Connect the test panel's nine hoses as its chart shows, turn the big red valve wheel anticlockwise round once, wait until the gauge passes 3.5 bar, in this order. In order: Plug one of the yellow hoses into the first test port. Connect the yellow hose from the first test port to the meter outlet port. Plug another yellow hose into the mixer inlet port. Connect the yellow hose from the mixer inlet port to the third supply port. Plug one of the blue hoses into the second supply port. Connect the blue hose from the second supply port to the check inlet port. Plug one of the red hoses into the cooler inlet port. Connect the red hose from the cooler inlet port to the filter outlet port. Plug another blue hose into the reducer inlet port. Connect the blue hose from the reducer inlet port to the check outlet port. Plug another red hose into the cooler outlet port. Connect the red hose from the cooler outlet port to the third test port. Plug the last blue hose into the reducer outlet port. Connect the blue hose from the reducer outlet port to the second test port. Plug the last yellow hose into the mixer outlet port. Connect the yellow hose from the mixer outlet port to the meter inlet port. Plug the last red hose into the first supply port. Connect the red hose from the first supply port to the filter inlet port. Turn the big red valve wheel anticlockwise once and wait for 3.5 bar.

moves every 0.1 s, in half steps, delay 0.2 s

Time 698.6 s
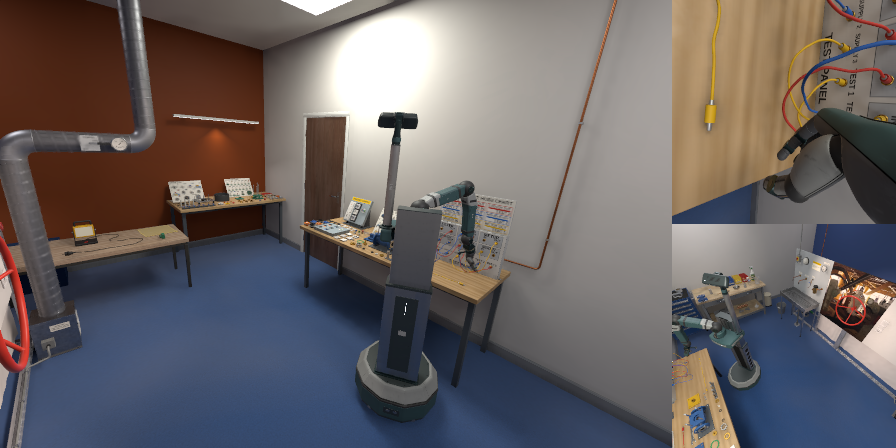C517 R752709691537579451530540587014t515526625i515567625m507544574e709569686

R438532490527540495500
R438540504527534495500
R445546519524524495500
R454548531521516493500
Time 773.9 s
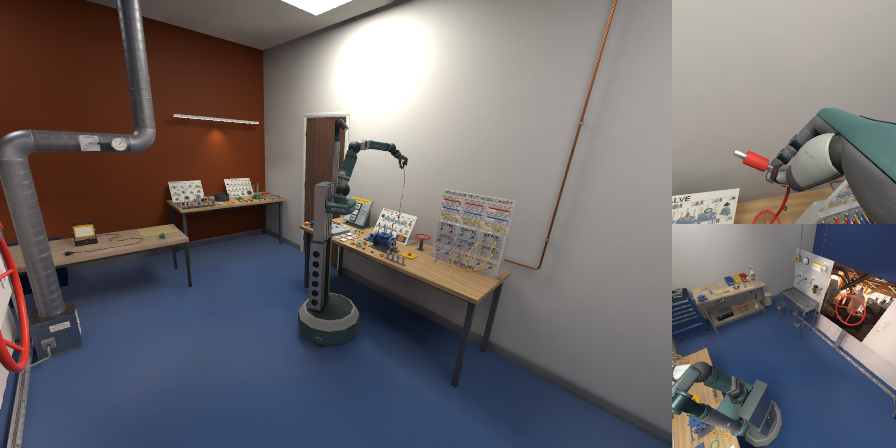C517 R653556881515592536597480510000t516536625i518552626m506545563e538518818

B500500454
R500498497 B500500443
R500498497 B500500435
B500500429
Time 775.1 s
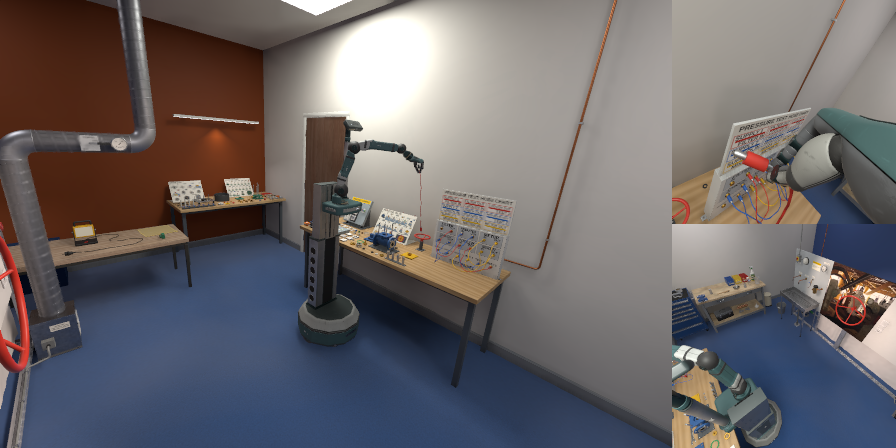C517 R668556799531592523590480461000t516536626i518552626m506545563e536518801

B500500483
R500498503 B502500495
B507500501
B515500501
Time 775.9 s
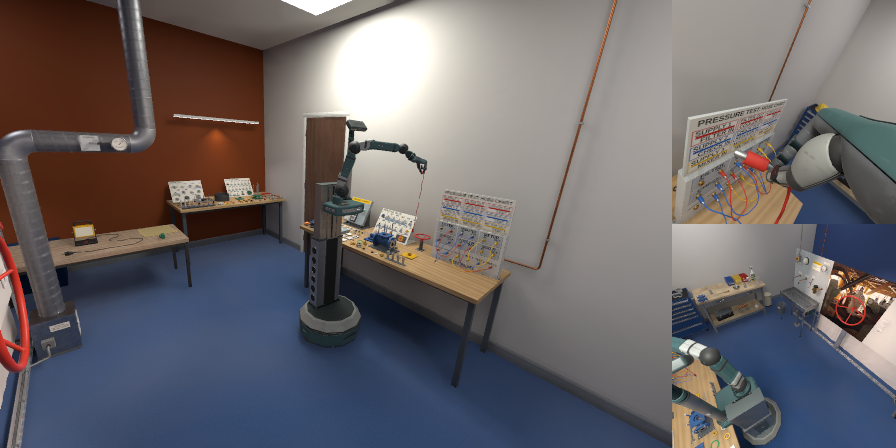C517 R669556780533592520585480452000t516536626i518552626m506545563e539518793

B554500500
B559500500
B563500500
B566500500
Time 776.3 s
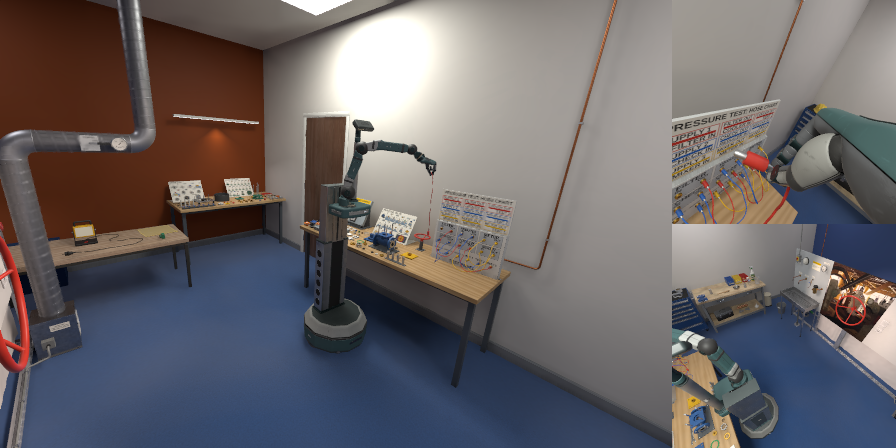C517 R682556764533592520585480452000t516536626i518552626m506545563e551518777

B569500500
B570500500
B569500500
B568500500
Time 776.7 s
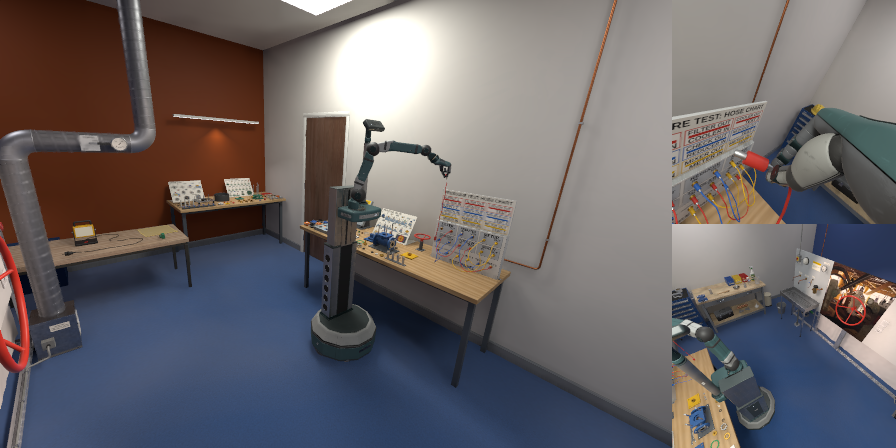C517 R700556741533592520585480452000t516536626i518552626m506545563e570518755

B566500500
B562500500
B558500500
B552500500
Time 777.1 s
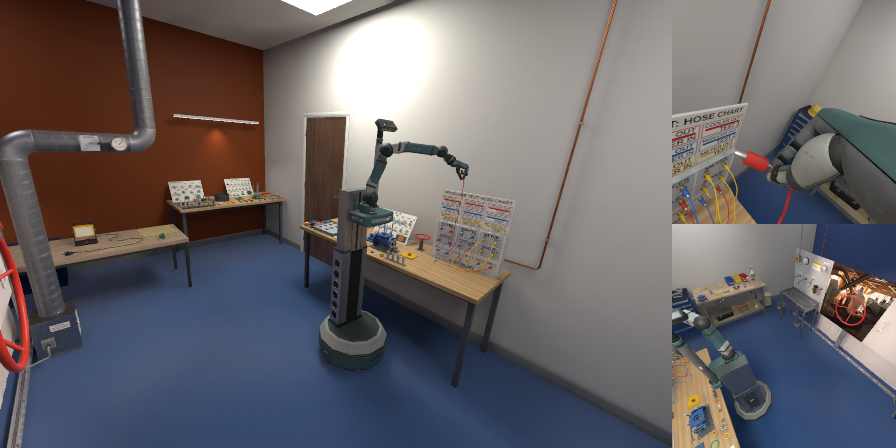C517 R719556718533592520585480452000t516536626i518552626m506545563e588518732

B546500500
B538500500
B530500500
B522500500
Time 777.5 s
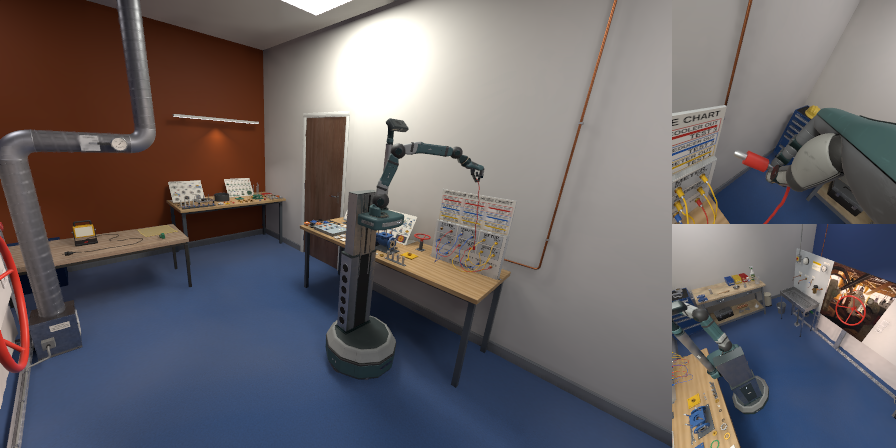C517 R734556699533592520585480452000t516536626i518552626m506545563e603518714

B513500500
hold
hold
hold
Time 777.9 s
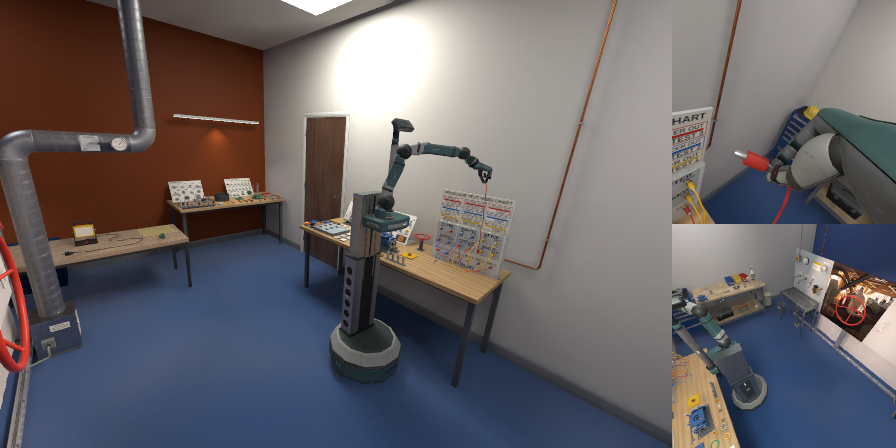C517 R741556691533592520585480452000t516536626i518552626m506545563e609518706

R499500499
hold
hold
hold
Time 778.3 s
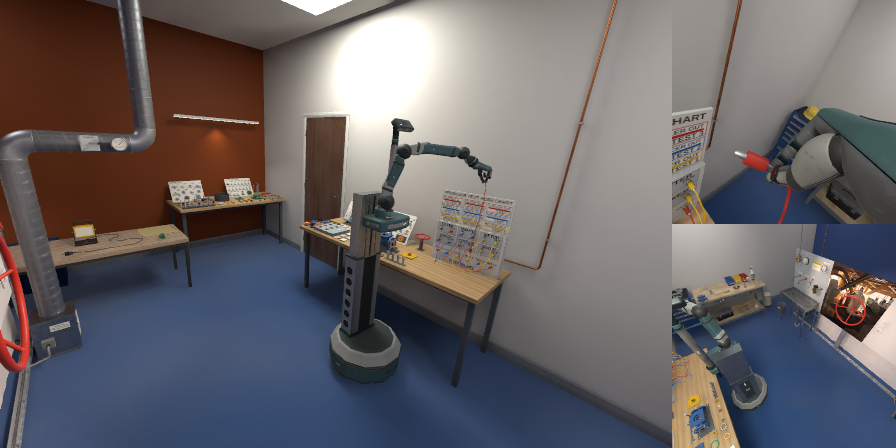C517 R740556692533592520585480452000t516536626i518552626m506545563e609518706

hold
hold
hold
hold
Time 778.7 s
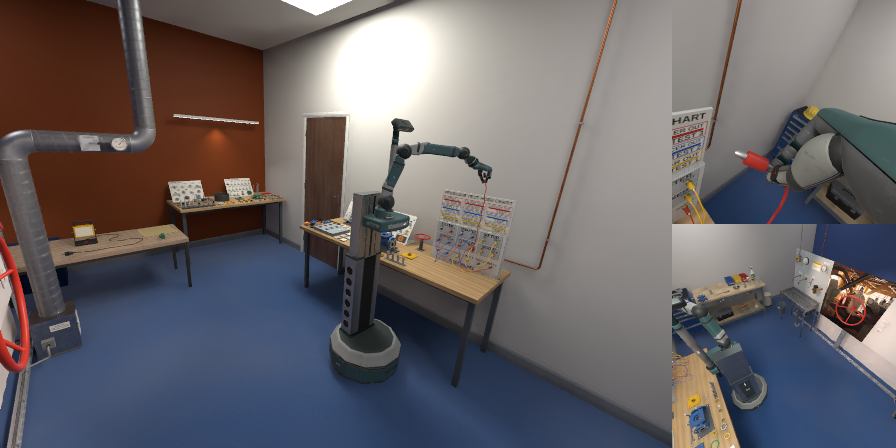C517 R740556692533592520585480452000t516536626i518551626m506545563e609518706

hold
hold
hold
hold
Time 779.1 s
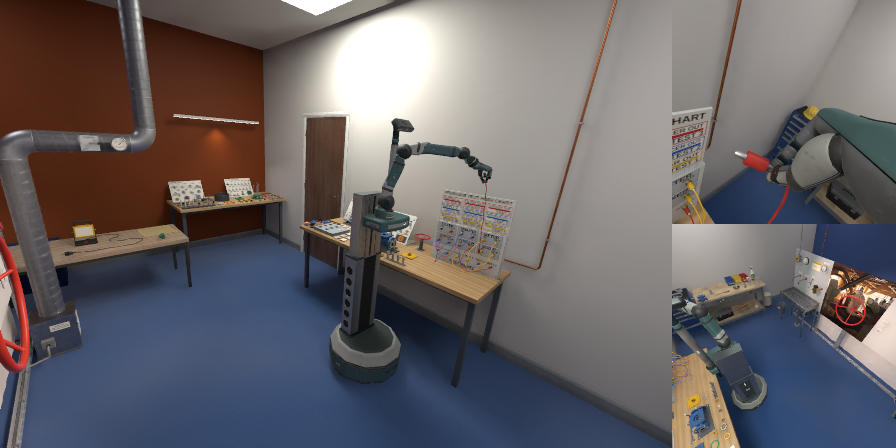C517 R740556692533592520585480452000t516536626i518551626m506545563e609518706

hold
hold
hold
hold
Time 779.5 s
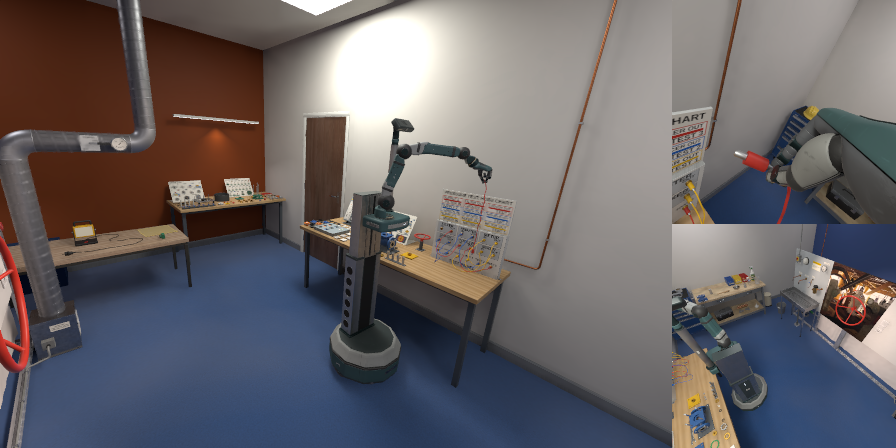C517 R740556692533592520585480452000t516536626i518551626m506545563e609518706

hold
hold
hold
hold
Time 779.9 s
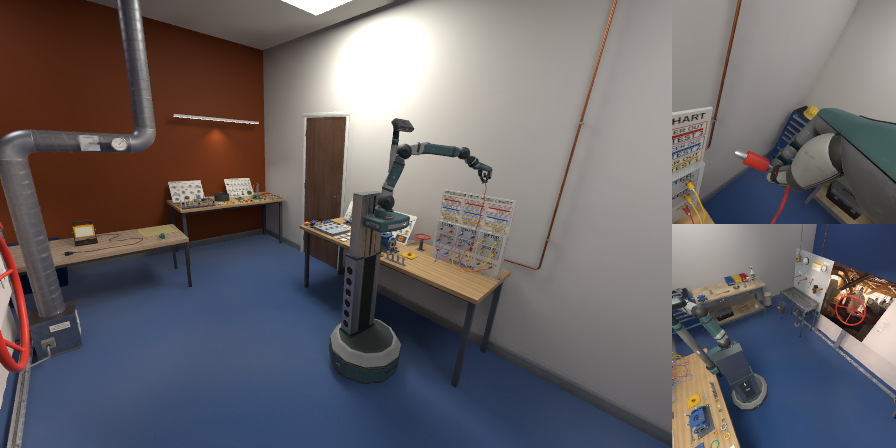C517 R740556692533592520585480452000t516536626i518551626m506545563e609518706

hold
hold
hold
hold
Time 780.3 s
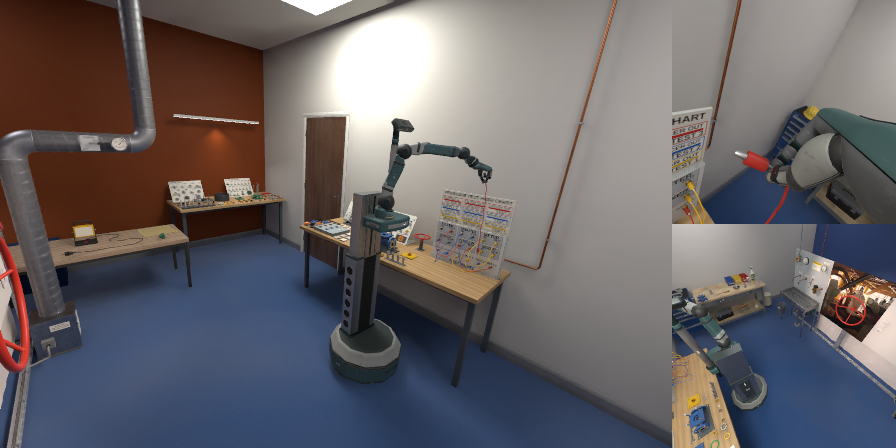C517 R740556692533592520585480452000t516536626i518551626m506545563e609518706

hold
hold
hold
hold
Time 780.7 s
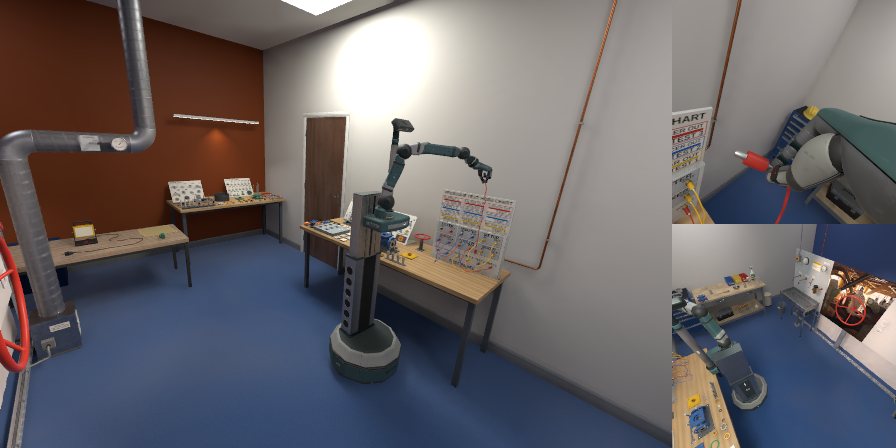C517 R740556692533592520585480452000t515536626i518551626m506545563e609518706

hold
hold
hold
hold
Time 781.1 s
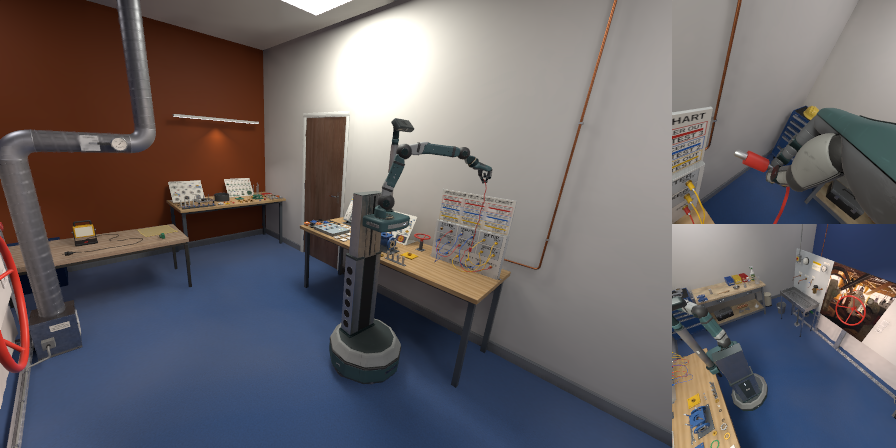C517 R740556692533592520585480452000t515536626i518551626m506545563e609518706

hold
hold
hold
hold
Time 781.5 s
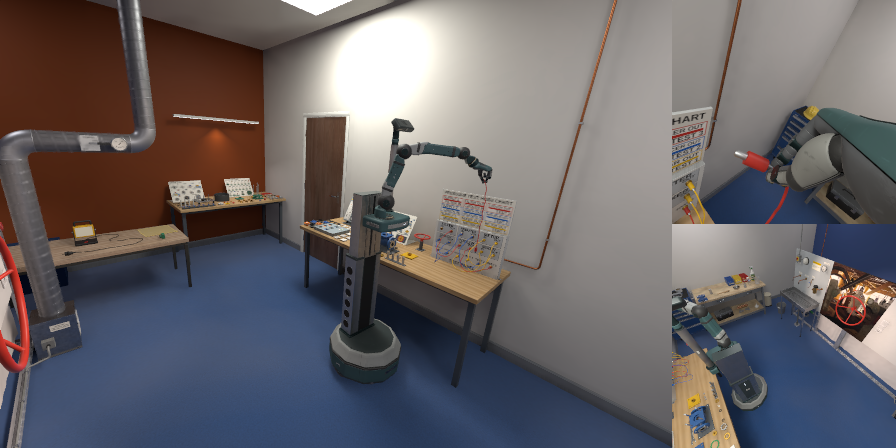C517 R740556692533592520585480452000t515536626i518551626m506545563e609518706

hold
hold
hold
hold
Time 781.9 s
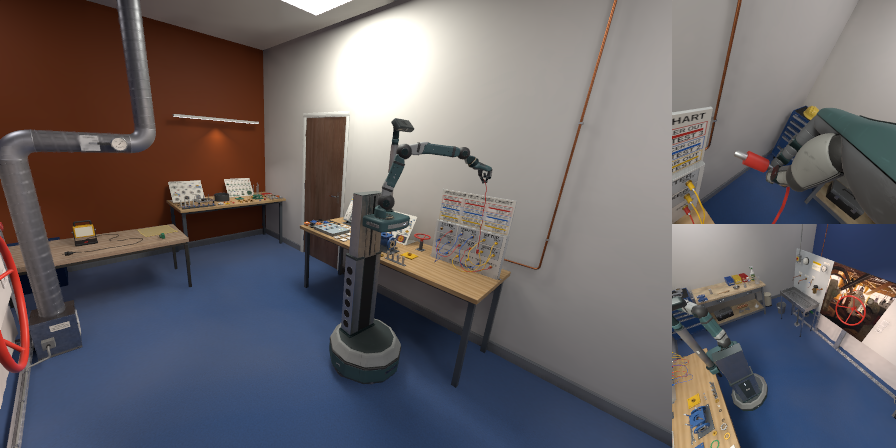C517 R740556692533592520585480452000t515536626i518551626m506545563e609518706

hold
hold
hold
hold
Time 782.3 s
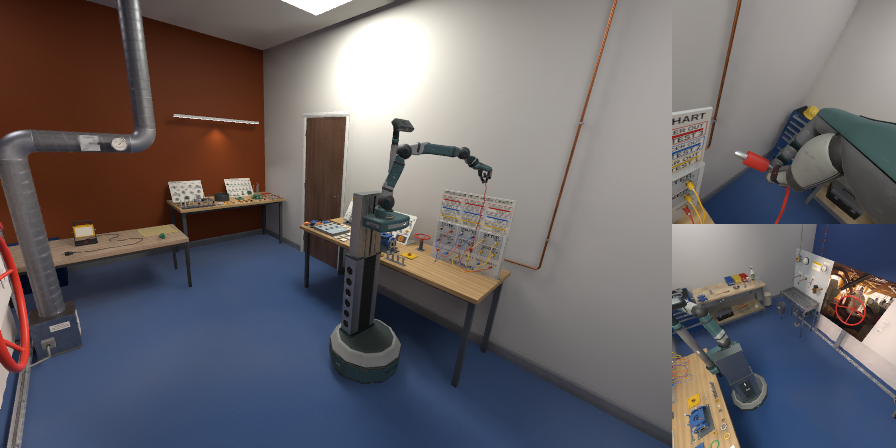C517 R740556692533592520585480452000t515536626i518551626m506545563e609518706

hold
hold
hold
hold
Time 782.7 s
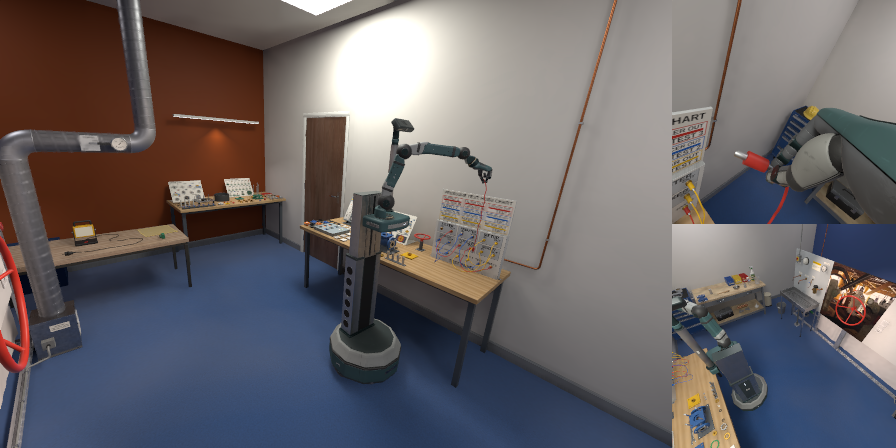C517 R740556692533592520585480452000t515536626i518551626m506545563e609518706

hold
hold
hold
hold
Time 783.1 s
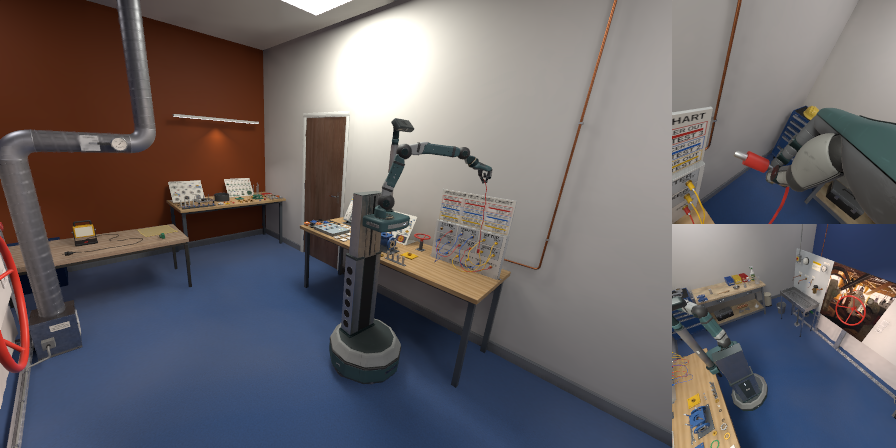C517 R740556692533592520585480452000t515536626i518551626m506545563e609518706

hold
hold
hold
hold
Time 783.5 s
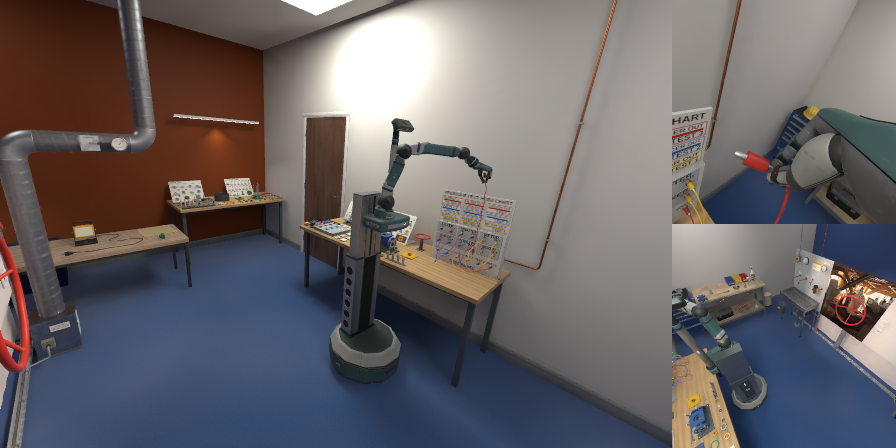C517 R740556692533592520585480452000t515536626i518551626m506545563e609518706

hold
hold
hold
hold
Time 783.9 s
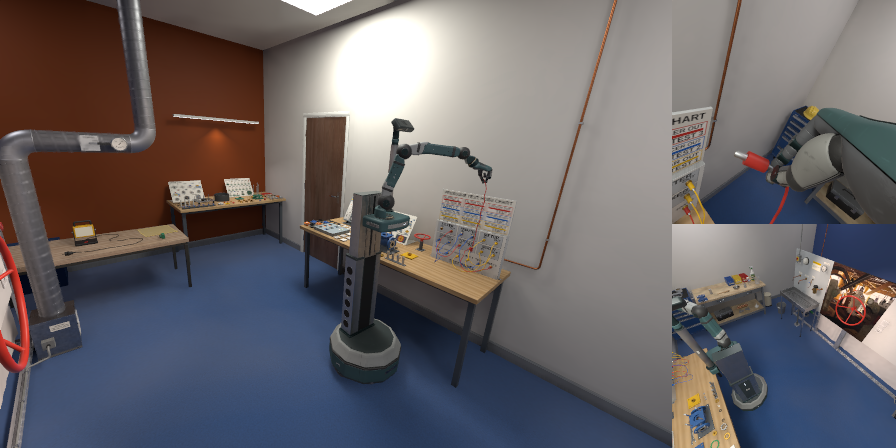C517 R740556692533592520585480452000t515536626i518551626m506545563e609518706

hold
hold
hold
hold
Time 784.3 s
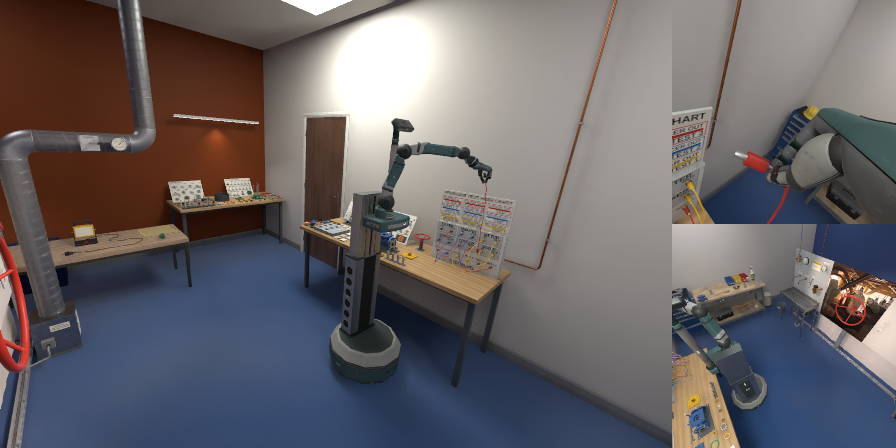C517 R740556692533592520585480452000t515536626i518551626m506545563e609518706

hold
hold
hold
hold
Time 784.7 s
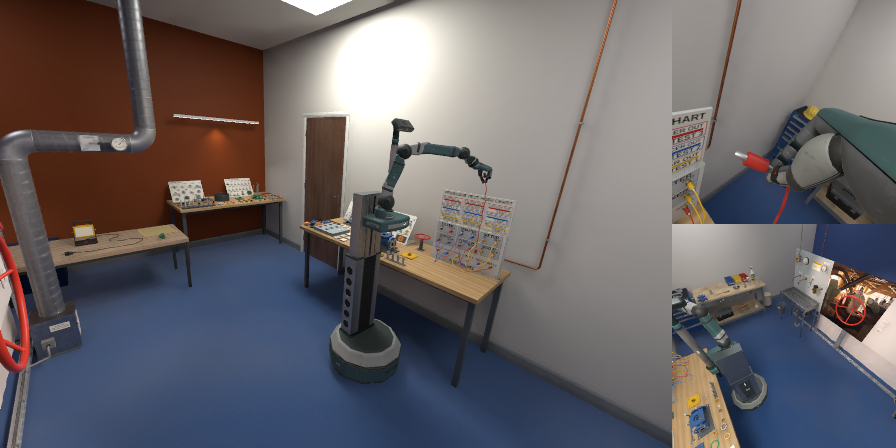C517 R740556692533592520585480452000t515536626i518551626m506545563e609518706

hold
hold
hold
hold
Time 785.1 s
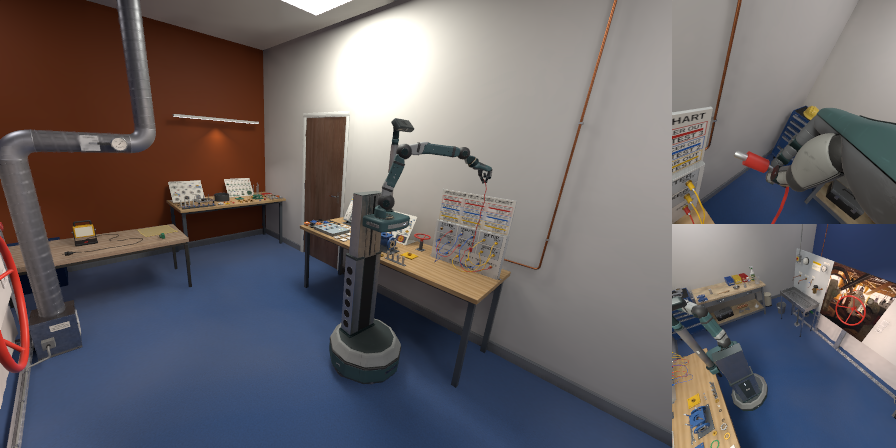C517 R740556692533592520585480452000t515535626i518551626m506545563e609518706

hold
hold
hold
hold
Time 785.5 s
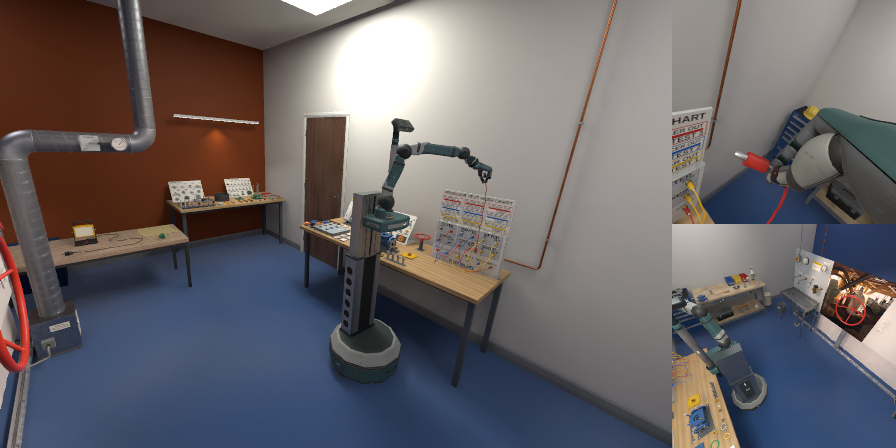C517 R740556692533592520585480452000t515535626i518551626m506545563e609518706

hold
hold
hold
hold
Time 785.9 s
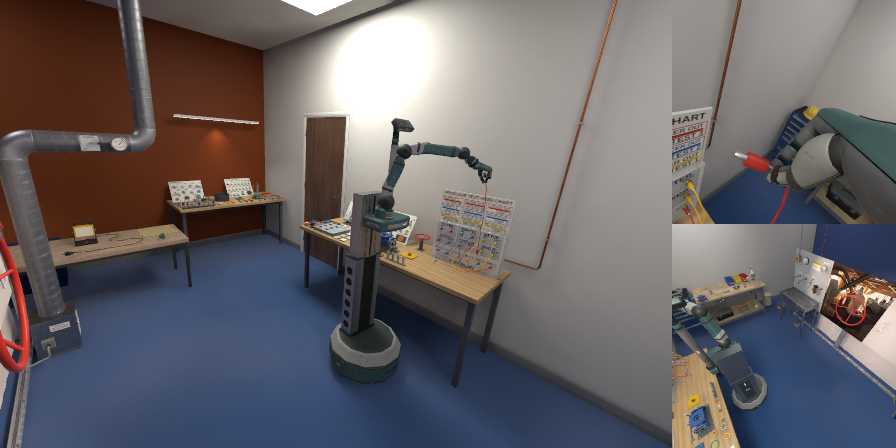C517 R740556692533592520585480452000t515535626i518551626m506545563e609518706

hold
hold
hold
hold
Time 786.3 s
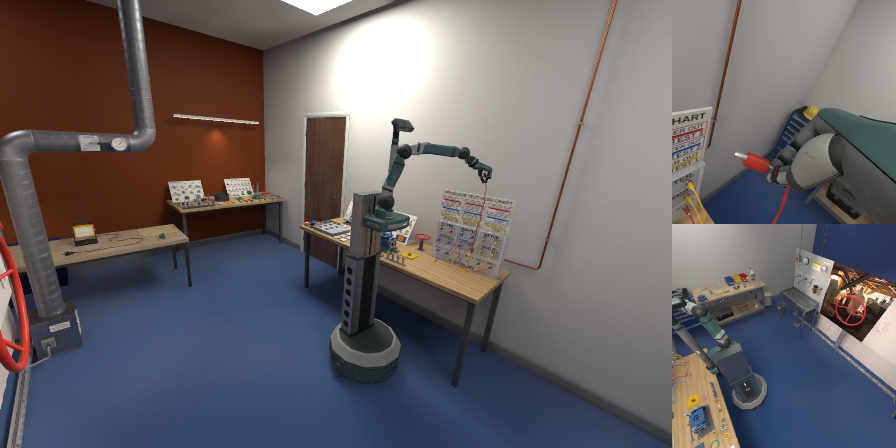C517 R740556692533592520585480452000t515535626i518551626m506545563e609518706

hold
hold
hold
hold
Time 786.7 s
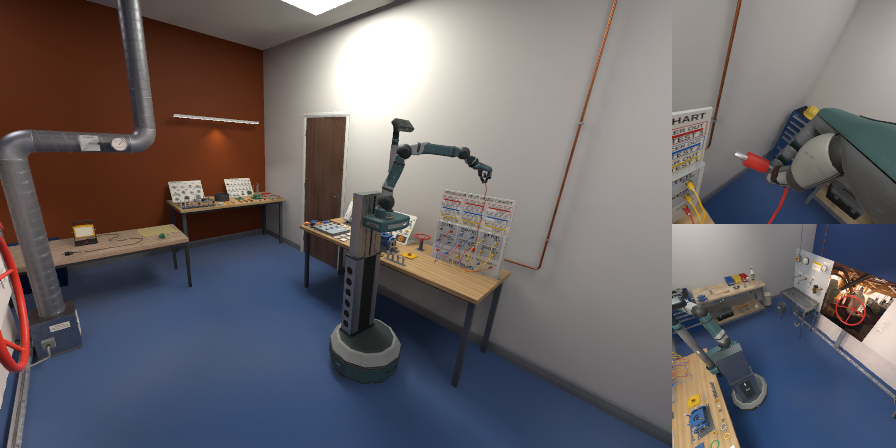C517 R740556692533592520585480452000t515535626i518551626m506545563e609518706

hold
hold
hold
hold
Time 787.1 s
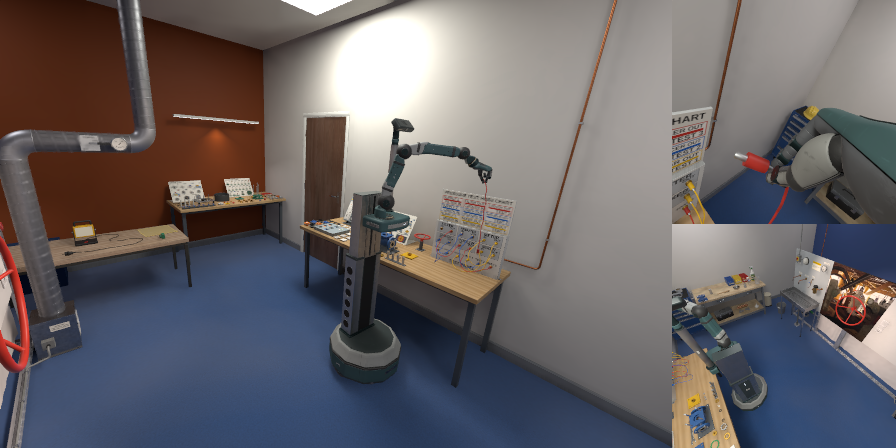C517 R740556692533592520585480452000t515535626i518551625m506545563e609518706

hold
hold
hold
hold
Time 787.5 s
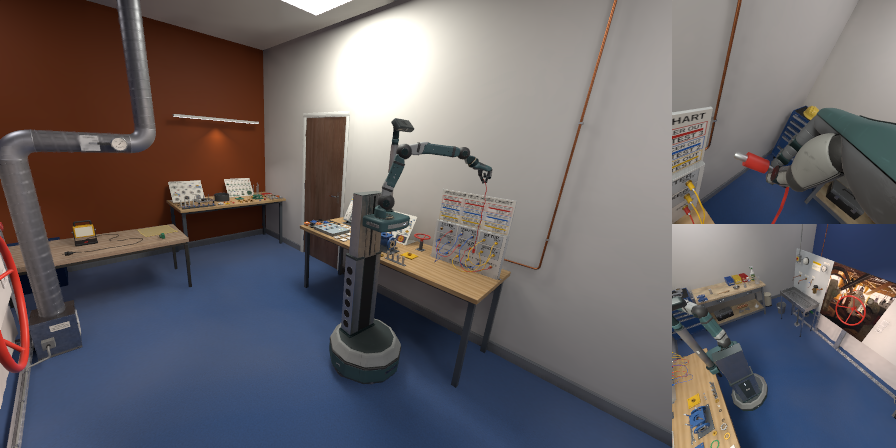C517 R740556692533592520585480452000t515535626i518551625m506545563e609518706

hold
hold
hold
hold
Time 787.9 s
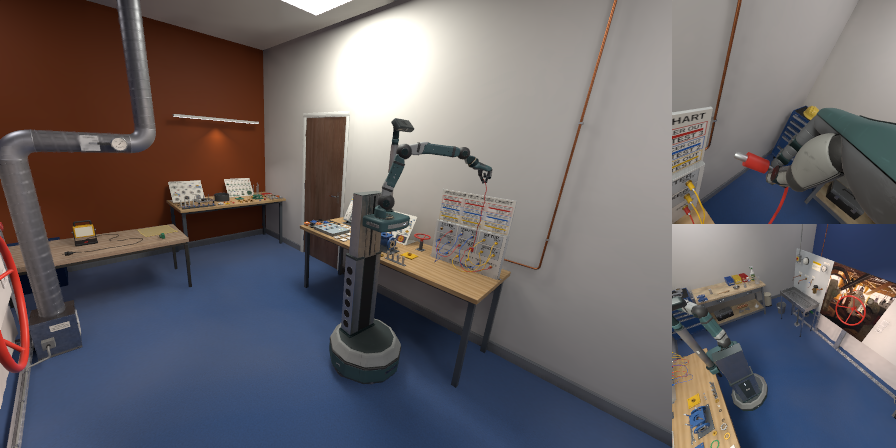C517 R740556692533592520585480452000t515535626i518551625m506545563e609518706

hold
hold
hold
hold
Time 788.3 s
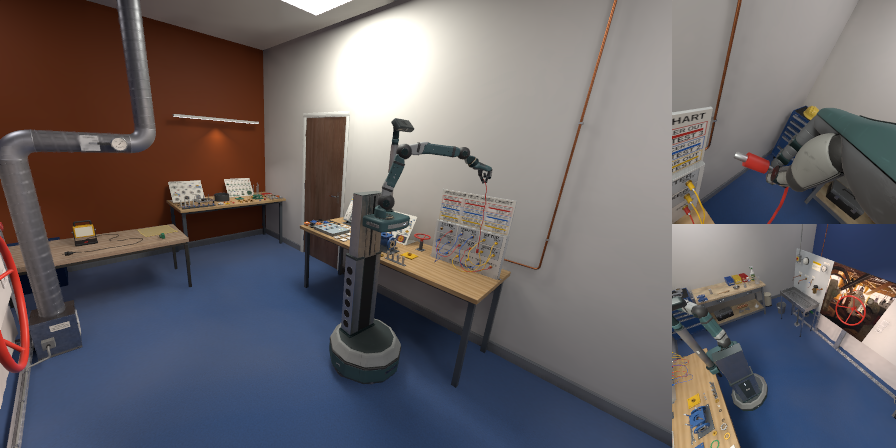C517 R740556692533592520585480452000t515535626i518551625m506545563e609518706

hold
hold
hold
hold
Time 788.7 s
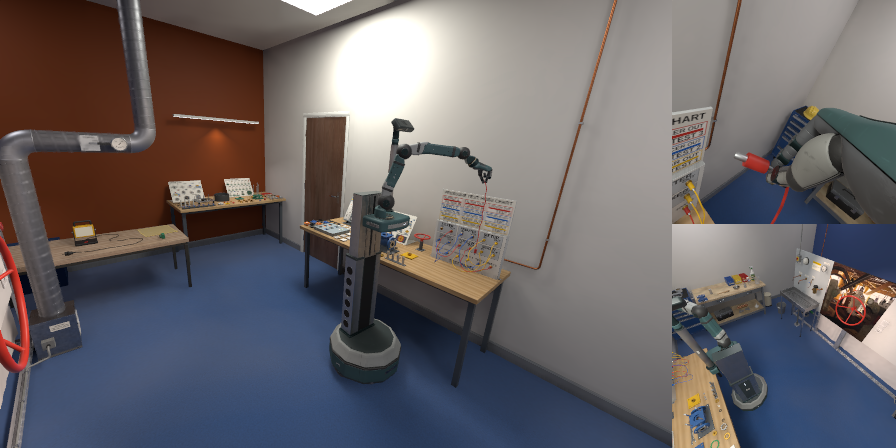C517 R740556692533592520585480452000t515535626i518550625m506545563e609518706

hold
hold
hold
hold
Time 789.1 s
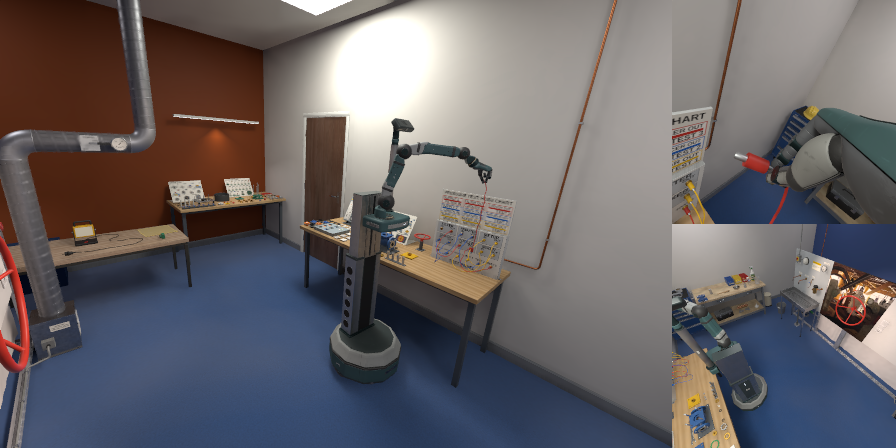C517 R740556692533592520585480452000t515535626i518550625m506545563e609518706

hold
R500502500
R500504500
R500508500499498501500
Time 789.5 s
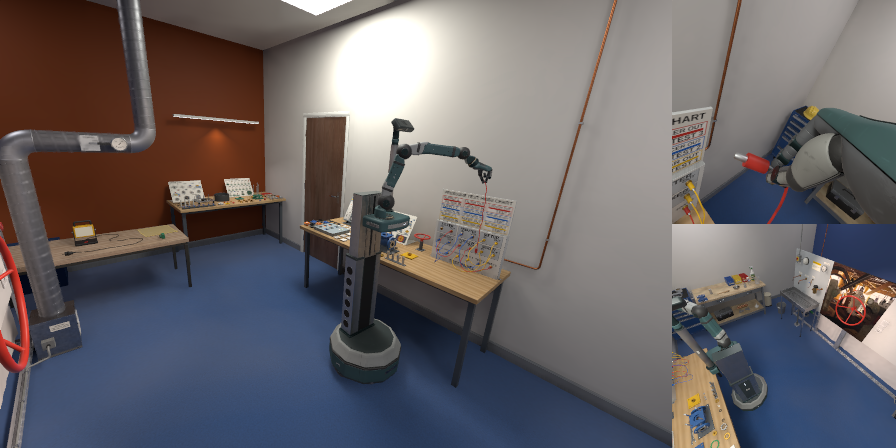C517 R740556692533592520585480452000t515535626i518550625m506545563e609518706

R500512500
R500520503499498501500
R501526504497496503500
R501534504497496503500
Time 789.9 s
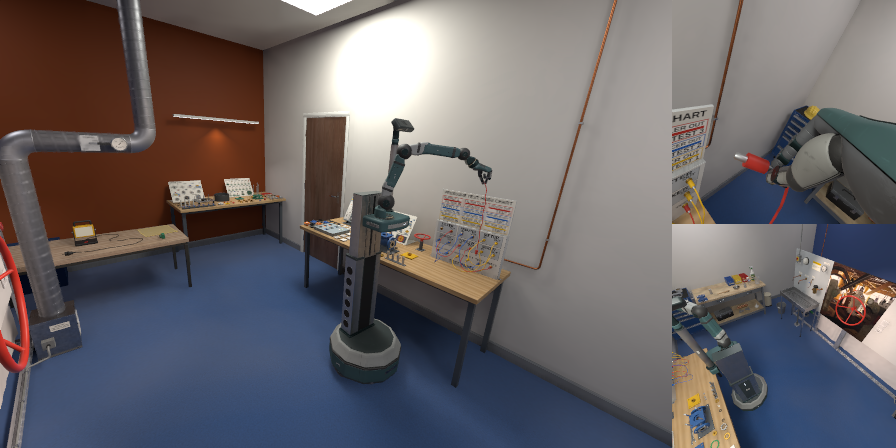C517 R740558692532593520586480453000t515535626i518550625m506545563e610518706

R501542504496496504500
R503550506494494503500
R503558506493492504500
R504564507494492506500
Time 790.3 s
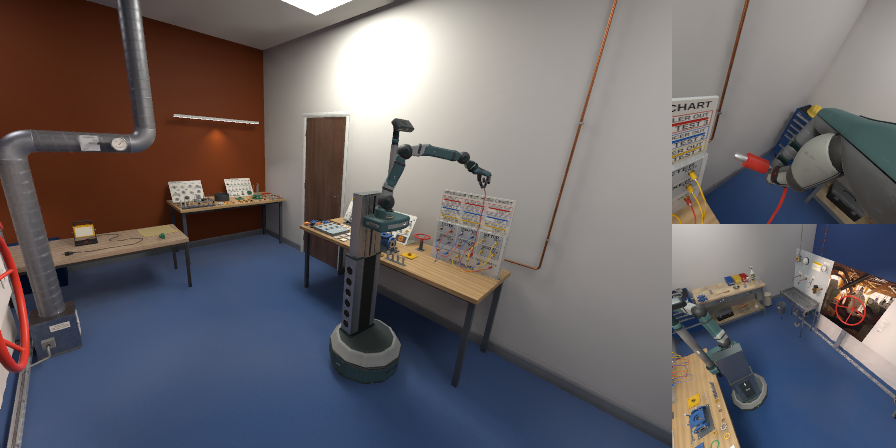C517 R740565693530594519588481456000t515535626i518550625m506545563e611519706

R506570508494492506500
R503576508493490507500
R503578508492490506500
R503576508492490506500
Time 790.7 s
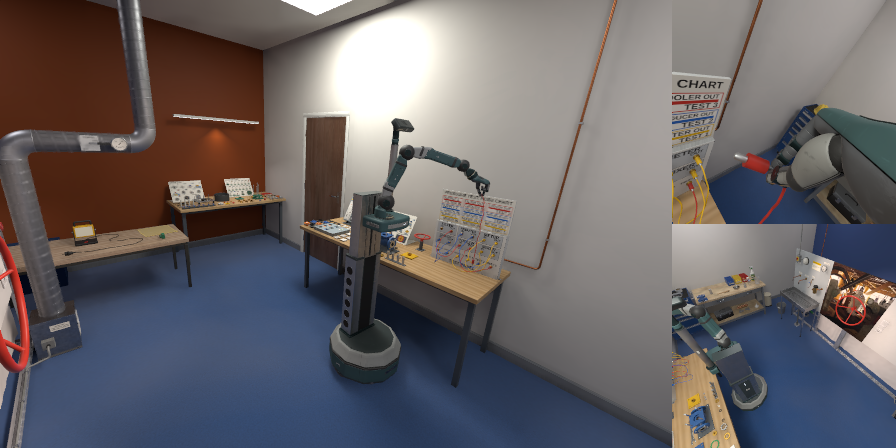C517 R741579694525596516591483462000t515535626i518550625m506545563e615520705

R504572507493490507500
R504568507494492506500
R504562507494492503500
R502552507494492503500
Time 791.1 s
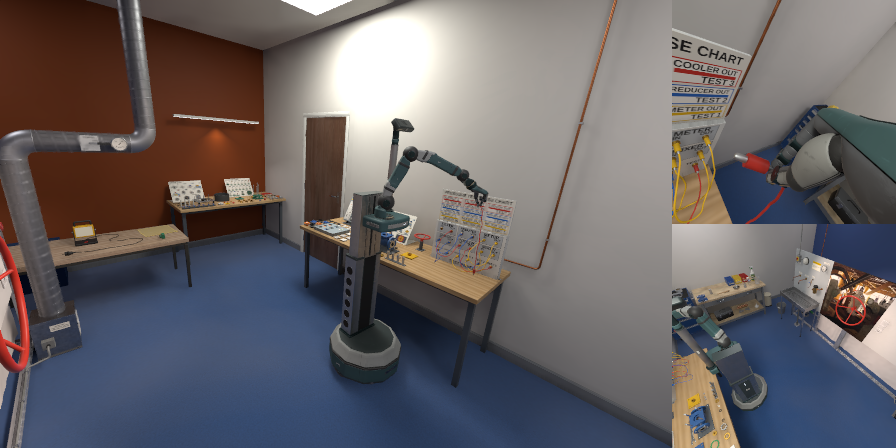C517 R742596696519598511594485470000t515535626i518550625m506545563e621522705

R500544506496494504500
R501536504497496503500
R501532504497496503500
R500528503
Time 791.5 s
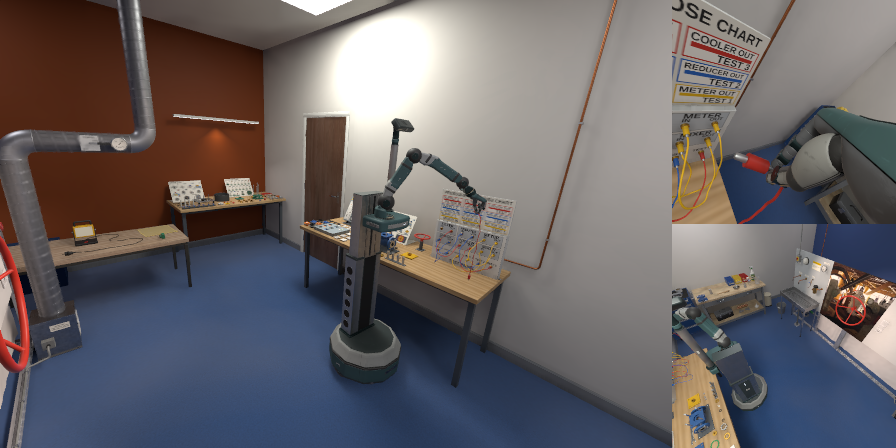C517 R742608697515598508596487476000t515535626i518550625m506545563e626524705

R501528501499498501500
R500524500
R500516500
R500514500
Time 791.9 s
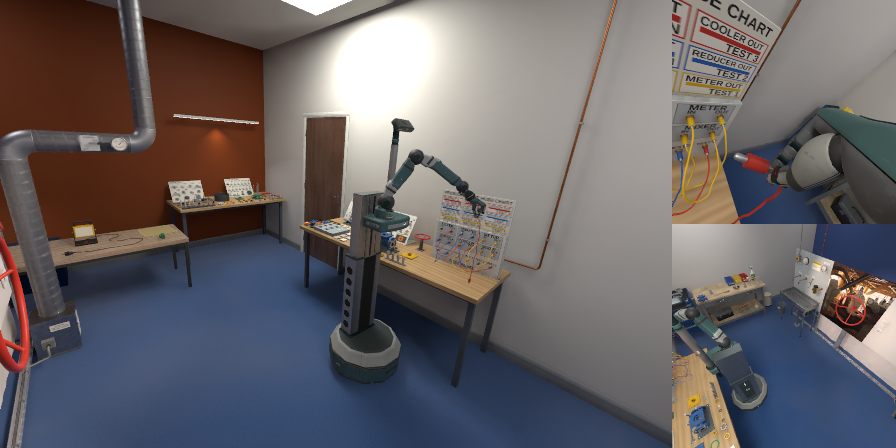C517 R743615698514599507597488478000t515535626i518550625m506545563e629526705

R497514500
R499514499
R500512500
R500512500
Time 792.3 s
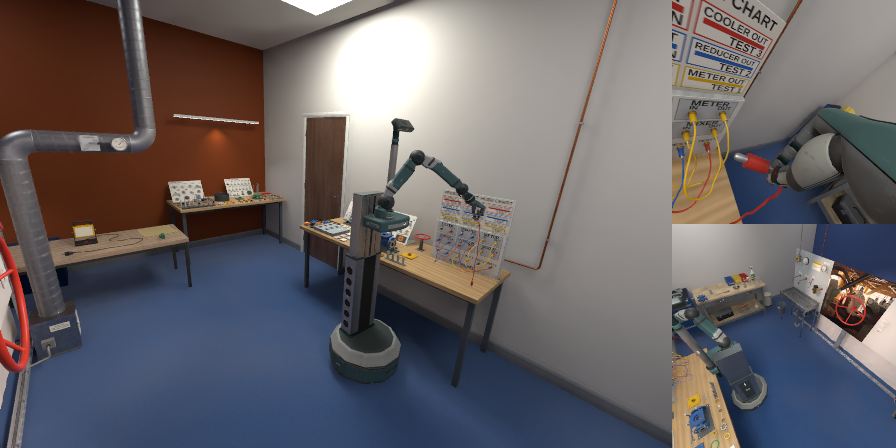C517 R743619698513599507597488478000t514535626i518550625m506545563e631527704

R500510500
R499506499
hold
hold
